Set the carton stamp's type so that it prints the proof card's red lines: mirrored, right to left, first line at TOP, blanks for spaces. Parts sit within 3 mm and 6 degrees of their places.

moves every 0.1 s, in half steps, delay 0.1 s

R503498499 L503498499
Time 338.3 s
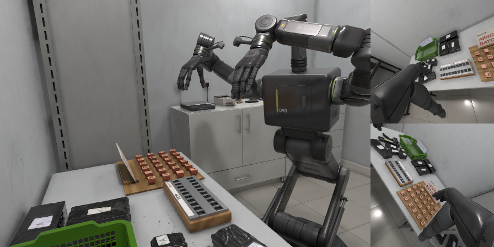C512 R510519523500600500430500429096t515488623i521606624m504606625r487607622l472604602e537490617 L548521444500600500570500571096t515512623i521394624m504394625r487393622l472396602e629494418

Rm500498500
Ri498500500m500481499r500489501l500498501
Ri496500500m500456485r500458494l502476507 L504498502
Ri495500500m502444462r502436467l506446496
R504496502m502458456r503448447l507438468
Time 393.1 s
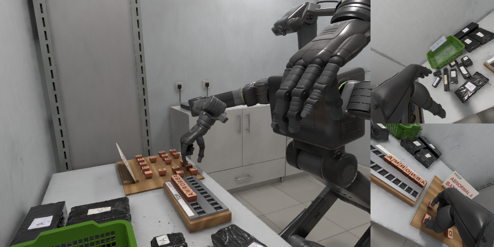C512 R504587472499600500407500463023t515520624i515574626m506544574r490540566l478539559e516546558 L548520341500600500592500539096t515512623i521394624m504394625r487393622l472396602e635516343

R500514516
hold
hold
hold
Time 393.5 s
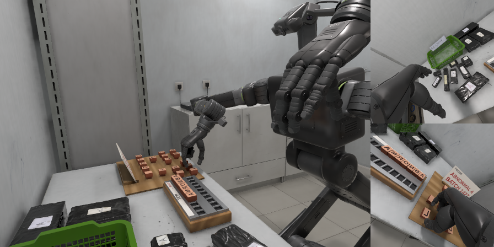C512 R504590475500600500407500463023t515520624i515574626m506544574r490540566l478539559e519546563 L548521341500600500592500539096t515512623i521394624m504394625r487393622l472396602e635516343

R502498502
hold
R502508502i500498500
R502528502t500505500i500494499m500500499r500500499
R502538502t500501501i500497500m500500501r500499500
R500532502t500506500i500495500m500500501r500500501
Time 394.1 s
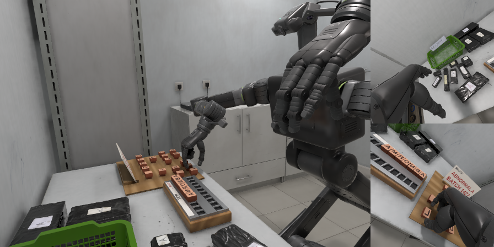C512 R504592475500600500407500463022t515521624i515572625m506544574r490540566l478539559e519547563 L548520341500600500592500539096t515512623i521394624m504394625r487393622l472396602e635516343

R500518502i500496500m500500501r500500501
R502508502t500505500i500495500
R502486500t500504500i500495500
R502454498t500501500i500498500r500500499
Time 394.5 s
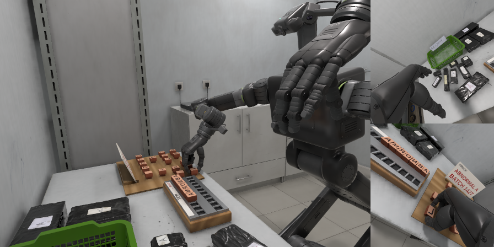C512 R504597475500600500407500464014t515526624i515567625m506543575r490540567l479539559e520550564 L548520341500600500592500539096t515512623i521394624m504394625r487393622l472396602e635516343

R500428486t500506498i501493498m500500498r500500498l500501499
R501418468t501511497i502489497m500500497r500500497l501500497
R499430442t501512496i502488496m500500497r500500497l501501497e464472431
R498456414t501513497i501488497m500500497r500500497e460482403
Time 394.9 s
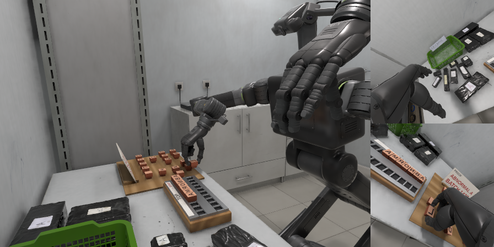C512 R504586472500600500407500463013t515527624i516565625m506544573r490540565l478539558e517546560 L548520341500600500592500539096t515512623i521394624m504394625r487393622l472396602e635516343

R498478394m500500497r500500497l501501498e463492385
R498492388m500500497r500500497l500500498
R498496388m500500497r500500497l500500498
R498498390
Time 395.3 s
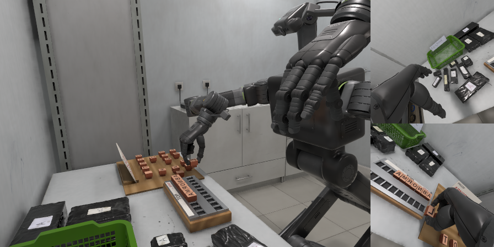C512 R504580453500600501407500463012t515527624i515565625m506544569r490540561l479540555e510544539 L548521341500600500592500539096t515512623i521394624m504394625r487393622l472396602e635516343

R498498390i502487496m500500497r500501497l500501498
R498498390e506494392
R498498390m500500497l500501498e512490394
R498498392m500500497r500501498e518488398
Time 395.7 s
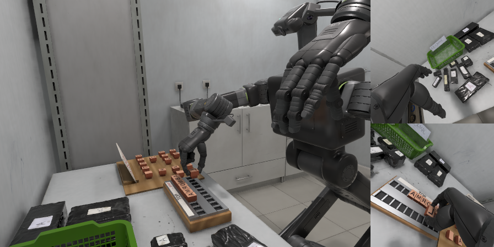C512 R504580431500600501407501463012t515527624i515565625m507544566r490541558l479541553e510544517 L548520341500600500592500539096t515512623i521394624m504394625r487393622l472396602e635516343

R498500402
R498502424
R499504452i502488497m500501499r499502499l500501499
R500502480
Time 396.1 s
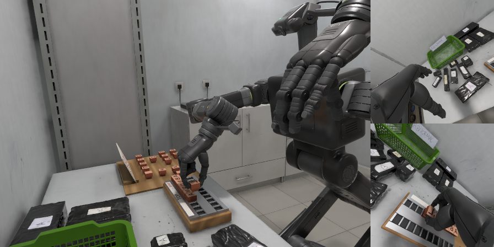C512 R504581411500600501407501463012t515527624i515565625m507544563r490541556l478541551e514542498 L548521341500600500592500539096t515512623i521394624m504394625r487393622l472396602e635516343

R500500496
hold
R500498502498500500500
hold
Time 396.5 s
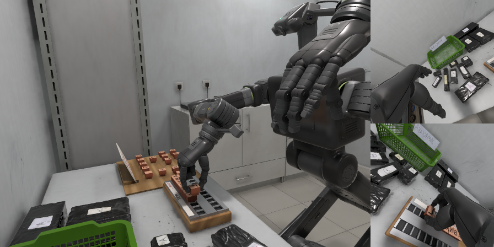C512 R504581408500600500407500463013t515527624i515565625m507545563r490543556l478542551e515542496 L548520341500600500592500539096t515512623i521394624m504394625r487393622l472396602e635516343

R502498504
R502498504
R502500504
R500514506
R498530508
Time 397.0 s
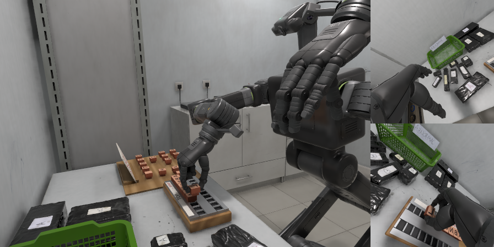C512 R504581408500600500407500464013t515527624i515565625m507545563r490543556l478542551e515542496 L548520341500600500592500539096t515512623i521394624m504394625r487393622l472396602e635516343

R498536508
R500532506t500510498i501491498
R500524504t500503499i500497499
R500520504t500499500i500501500
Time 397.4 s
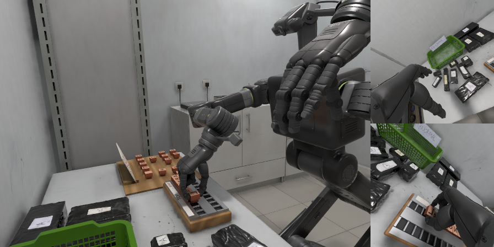C512 R503588409500600500407500463013t515527624i515565625m507545563r490543556l478542551e515546497 L548521341500600500592500539096t515512623i521394624m504394625r487393622l472396602e635516343

R500512502t500498500i500501500
Rt500498500i500502500
Rt500498500i500502500
R500494502t500495500i500507500m500500502r500499501l500499501
